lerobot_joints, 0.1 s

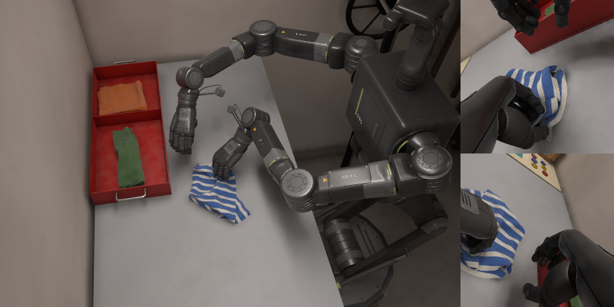R joints 82 42 -83 71 113 -56 -49, 581 -177 103, 4 10 -99, 37 92 10, 35, tips 15 22 124, 21 72 125, 4 72 125, -12 73 121, -28 75 109. L joints 71 -10 -91 74 32 -99 106, 478 -119 17, 5 2 -100, -91 -40 -5, 16, tips 14 -30 125, 21 -62 125, 4 -60 126, -13 -60 122, -28 -63 109. Torso joints 311. Base. Camera 647 752 1234, -13 -60 -79, -98 21 0
{"right_j1.pos": 81.5, "right_j2.pos": 41.5, "right_j3.pos": -82.5, "right_j4.pos": 71.0, "right_j5.pos": 113.4, "right_j6.pos": -56.4, "right_j7.pos": -48.8, "right_grip.pos": 37, "right_thumb_x.pos": 15.1, "right_thumb_y.pos": 21.6, "right_thumb_z.pos": 124.1, "right_index_x.pos": 21.2, "right_index_y.pos": 72.2, "right_index_z.pos": 125.1, "right_middle_x.pos": 4.0, "right_middle_y.pos": 72.0, "right_middle_z.pos": 125.0, "right_ring_x.pos": -12.4, "right_ring_y.pos": 72.5, "right_ring_z.pos": 121.4, "right_little_x.pos": -28.0, "right_little_y.pos": 74.9, "right_little_z.pos": 109.0, "left_j1.pos": 71.5, "left_j2.pos": -9.6, "left_j3.pos": -91.2, "left_j4.pos": 74.0, "left_j5.pos": 32.2, "left_j6.pos": -98.8, "left_j7.pos": 106.4, "left_grip.pos": 17, "left_thumb_x.pos": 14.2, "left_thumb_y.pos": -30.2, "left_thumb_z.pos": 124.9, "left_index_x.pos": 20.9, "left_index_y.pos": -61.7, "left_index_z.pos": 125.4, "left_middle_x.pos": 4.2, "left_middle_y.pos": -60.5, "left_middle_z.pos": 125.7, "left_ring_x.pos": -12.7, "left_ring_y.pos": -60.1, "left_ring_z.pos": 121.9, "left_little_x.pos": -27.6, "left_little_y.pos": -63.1, "left_little_z.pos": 108.8, "t1.pos": 311.4, "forward.pos": 0.0, "left.pos": 0.0, "turn_left.pos": 0.0}

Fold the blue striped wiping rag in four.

{"right_j1.pos": 81.5, "right_j2.pos": 41.5, "right_j3.pos": -82.5, "right_j4.pos": 70.9, "right_j5.pos": 113.4, "right_j6.pos": -56.5, "right_j7.pos": -48.8, "right_grip.pos": 37, "right_thumb_x.pos": 15.2, "right_thumb_y.pos": 21.6, "right_thumb_z.pos": 124.1, "right_index_x.pos": 21.2, "right_index_y.pos": 72.7, "right_index_z.pos": 125.1, "right_middle_x.pos": 4.0, "right_middle_y.pos": 72.1, "right_middle_z.pos": 125.0, "right_ring_x.pos": -12.3, "right_ring_y.pos": 72.6, "right_ring_z.pos": 121.4, "right_little_x.pos": -28.0, "right_little_y.pos": 74.6, "right_little_z.pos": 109.0, "left_j1.pos": 71.4, "left_j2.pos": -9.4, "left_j3.pos": -91.8, "left_j4.pos": 73.6, "left_j5.pos": 31.5, "left_j6.pos": -98.3, "left_j7.pos": 106.5, "left_grip.pos": 5, "left_thumb_x.pos": 15.3, "left_thumb_y.pos": -37.3, "left_thumb_z.pos": 124.4, "left_index_x.pos": 20.9, "left_index_y.pos": -56.7, "left_index_z.pos": 125.4, "left_middle_x.pos": 4.2, "left_middle_y.pos": -54.5, "left_middle_z.pos": 125.2, "left_ring_x.pos": -12.7, "left_ring_y.pos": -54.2, "left_ring_z.pos": 121.9, "left_little_x.pos": -27.6, "left_little_y.pos": -59.1, "left_little_z.pos": 108.8, "t1.pos": 311.2, "forward.pos": 0.1, "left.pos": 0.0, "turn_left.pos": 0.0}
